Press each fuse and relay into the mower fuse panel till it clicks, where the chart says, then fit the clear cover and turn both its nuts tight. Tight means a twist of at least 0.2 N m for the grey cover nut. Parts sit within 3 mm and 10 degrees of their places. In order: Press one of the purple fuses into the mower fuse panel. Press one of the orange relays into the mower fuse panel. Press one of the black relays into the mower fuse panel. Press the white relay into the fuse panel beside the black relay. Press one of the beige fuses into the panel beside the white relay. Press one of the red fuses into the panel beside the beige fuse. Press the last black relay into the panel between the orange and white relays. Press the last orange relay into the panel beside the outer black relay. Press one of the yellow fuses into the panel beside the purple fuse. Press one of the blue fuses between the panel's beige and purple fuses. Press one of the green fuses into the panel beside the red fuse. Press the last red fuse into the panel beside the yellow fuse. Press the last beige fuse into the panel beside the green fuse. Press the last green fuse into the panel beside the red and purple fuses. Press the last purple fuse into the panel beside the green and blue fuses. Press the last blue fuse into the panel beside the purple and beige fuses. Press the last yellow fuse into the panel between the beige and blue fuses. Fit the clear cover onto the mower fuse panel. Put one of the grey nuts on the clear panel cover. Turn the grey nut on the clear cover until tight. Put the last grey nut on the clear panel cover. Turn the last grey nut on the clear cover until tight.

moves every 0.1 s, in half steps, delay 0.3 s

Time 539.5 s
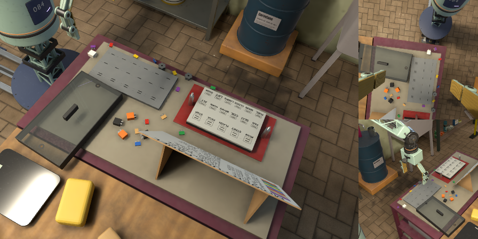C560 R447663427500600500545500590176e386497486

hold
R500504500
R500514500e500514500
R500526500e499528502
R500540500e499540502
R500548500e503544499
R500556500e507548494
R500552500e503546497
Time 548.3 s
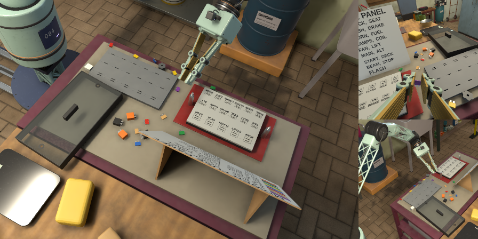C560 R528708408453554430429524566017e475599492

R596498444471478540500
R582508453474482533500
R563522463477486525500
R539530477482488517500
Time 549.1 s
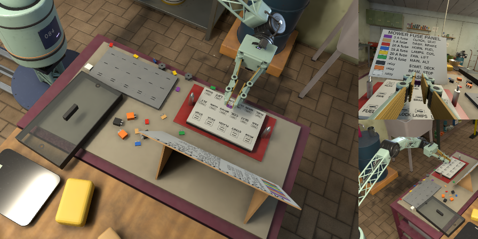C560 R560710388455512411411500545017e496648489

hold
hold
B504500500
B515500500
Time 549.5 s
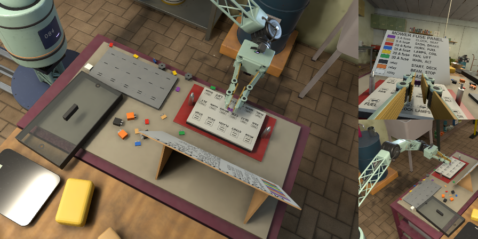C560 R561712388457510410410500544017e496648489

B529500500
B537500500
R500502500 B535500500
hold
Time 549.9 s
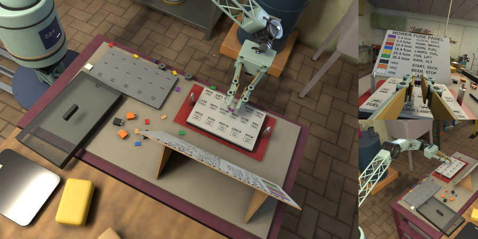C560 R564712387457510410410500543017e501647487

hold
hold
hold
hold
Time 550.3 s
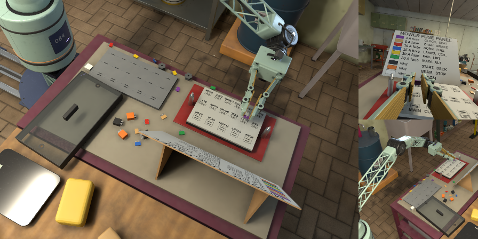C560 R574712381455510411411499546017e509650482

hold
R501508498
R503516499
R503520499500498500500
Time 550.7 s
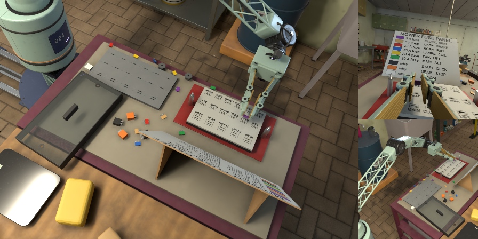C560 R573712382456510411410500544017e509648483

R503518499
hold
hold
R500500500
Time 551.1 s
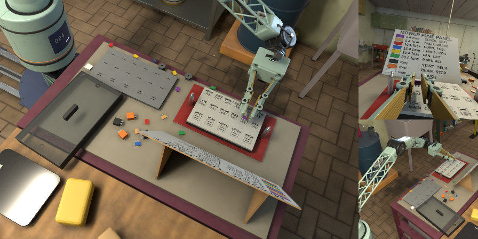C560 R574715382457510410410500543017e509651483

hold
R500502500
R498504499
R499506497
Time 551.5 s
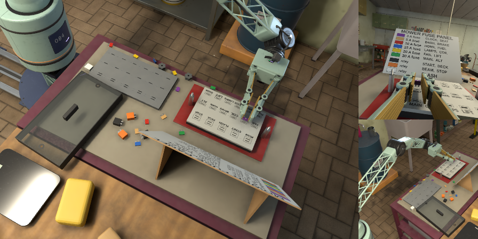C560 R574716381457510410410500543017e509651483

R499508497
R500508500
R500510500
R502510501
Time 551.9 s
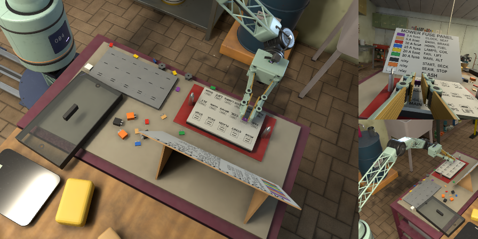C560 R574717381457510410410500543017e510651482

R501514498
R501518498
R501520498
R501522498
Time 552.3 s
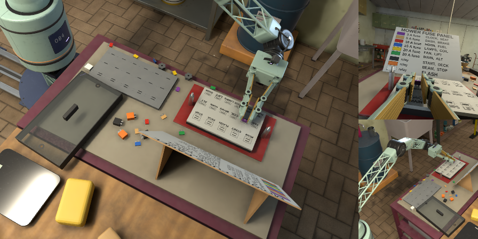C560 R574718381457510410410500543017e510653482

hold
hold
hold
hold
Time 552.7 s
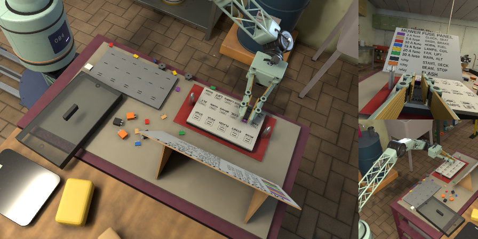C560 R574719381457509410410500543017e510655482

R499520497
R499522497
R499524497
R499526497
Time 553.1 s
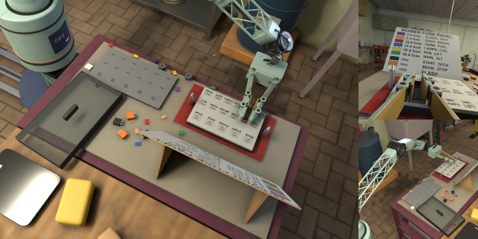C560 R574719381457509410410500543017e510655482

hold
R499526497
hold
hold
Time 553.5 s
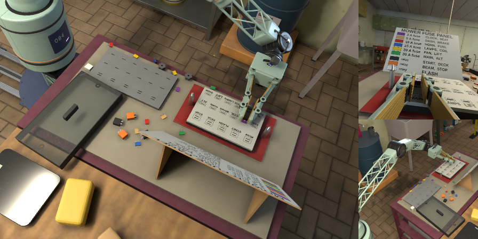C560 R574720381457508410410500543017e511656482

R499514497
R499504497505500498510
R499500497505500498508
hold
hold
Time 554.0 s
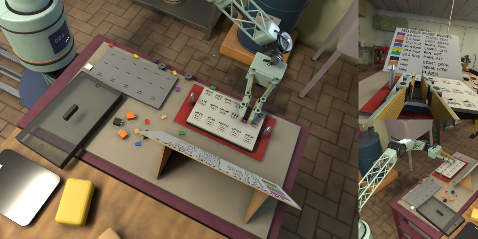C560 R574720381457508410410500543017e510655482

R500498500
R500490500
R498480499
R493464501504502500500
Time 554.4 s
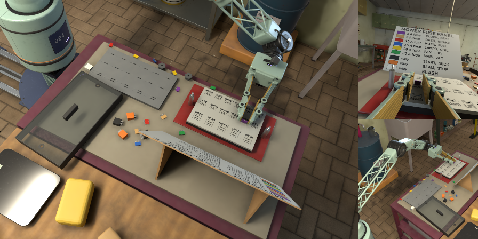C560 R574720381457510410410500543026e510653482

R485454500513506501500
R463456500527510502500
R441468497542516502503
R413480497559524498500
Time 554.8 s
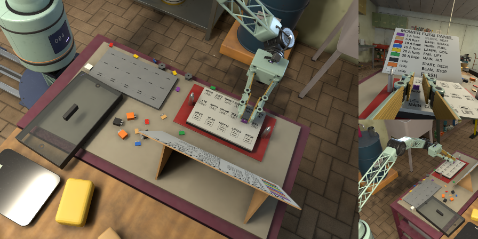C560 R572713381456513411410498544026e508647482

R400494496570528492500
R389500498575532485500
R385502501575532479500
R383502500575534470500
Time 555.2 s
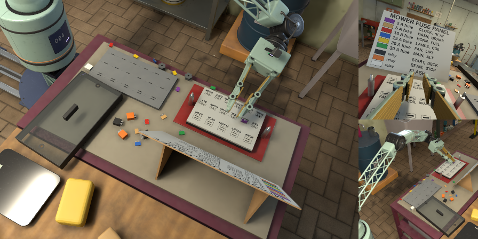C560 R556709381446542427416481552029e499626475

R383500500571536464500
R388500500564538459500
R392500499557538456500
R393498498547540452500
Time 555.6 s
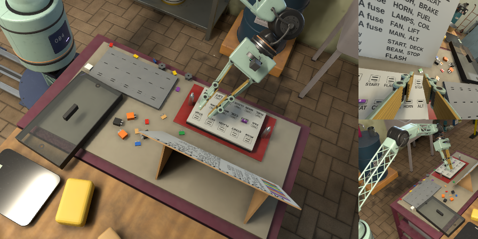C560 R533710381446578468423470556029e480603459

R396498497540540449500
R395498498534542449500
R396498497525544450500
R394496496518546449500
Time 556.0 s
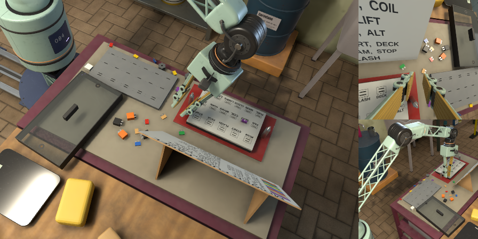C560 R511710382471596506429475566029e452581444

R391496497511550451500
R387498495507554451500
R396508497502552458500
R405518494498548467500
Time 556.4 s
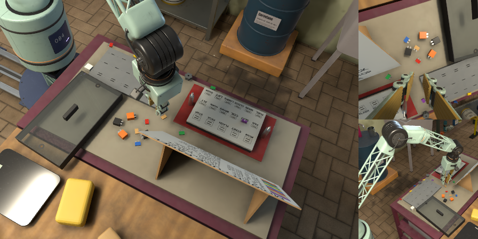C560 R490710382510597521446488583029e420562441

R432532496497536481500
R458540498497522492500
R483540500498510499500
R496530500
